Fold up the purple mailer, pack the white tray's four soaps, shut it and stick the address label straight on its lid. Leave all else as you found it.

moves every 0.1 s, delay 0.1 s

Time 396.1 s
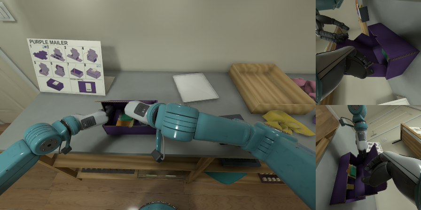C549 R484594318491590543415471543019t515530624i521564625m504564625e577585290 L446607336495547588401511489000t515460624i521447624m505446625e385591233 E500549

R491493494484505510500t500499500i500501500 Lt504490497m499500500
R491493494485505509500
R491493494485505509500m500501500
R490492495486505510500
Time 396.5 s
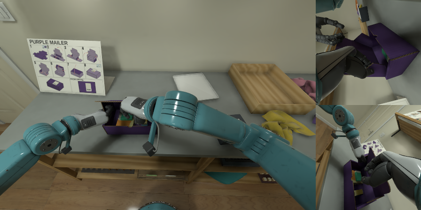C549 R480591314481595523422471556021t515529624i521565625m504565625e573587290 L446607336495547588401511489000t515460624i521447624m504446625e385591233 E500549

R489491497488506511500t500499500i500501500
R488490499492508511500
R486489502495510511500
R484488504498512512500
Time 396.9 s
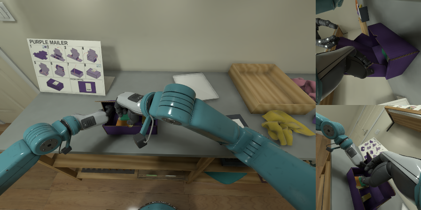C549 R475587313467594511433469568022t515528624i521566625m504565625e568590288 L446607336495547588401511489000t515460624i521447624m504446625e385591233 E500549

R482487506500514512500t500499500m500501500
R482487507502514512500
R482487507503515511500
R486490508505515510500
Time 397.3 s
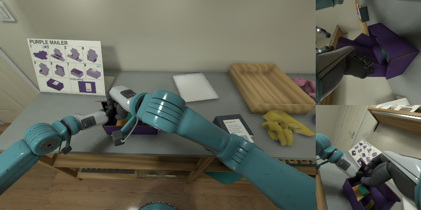C549 R467581315455587518454459579023t515528624i521566625m504566625e560593285 L446607336495547588401511489000t515460624i521447624m504446625e385591233 E500549

R490494510508514509500t500501500i500499500m500499500
R495499511510513507500t500503500i500497500e494508491
R498502511512513505500t500501500i500498500m500498500e500504495
R499507511513511503500t500504499i500497499e502504496
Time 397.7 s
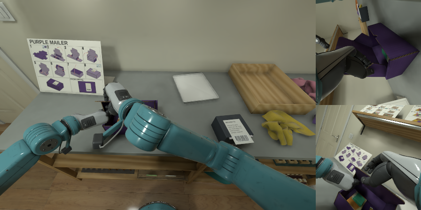C549 R463579320450578537476446581021t515529624i521564625m504565625e553597281 L446607336495547588401511489000t515460624i521447624m504446625e385591233 E500549

R499511511514508500500t501514496i499490497m501495498
R499513510514507498500t500503500i500497500m500496500
R500513509513506498500
R500509505508503498500t500498501i500501500m500500501
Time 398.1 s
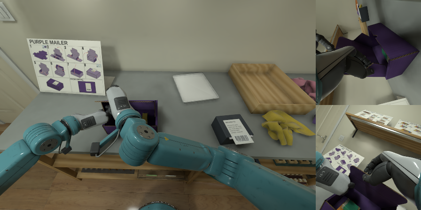C549 R463583325456569558485431571008t516536622i521558624m504561624e554599278 L446607336495547588401511489000t515460624i521447624m504446625e385591233 E500549

Rt502515495i500490496m500495498
R500500501500500500500t500499500i500500501m500499500
Rt500506498i500495499m500497499
Rt502516493i499488495m501494498
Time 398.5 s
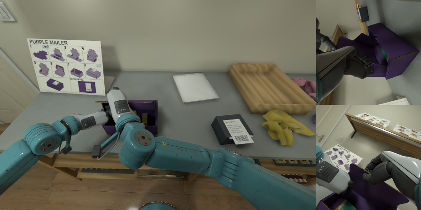C549 R463584326458566562486428568004t516539622i521557624m504559624e554600277 L446607336495547588401511489000t515460624i521447624m504446625e385591233 E500549

Rt504531484i499478489m501488495
hold
Ri499479490 Li500507497m500499501
Ri500478489m500492496
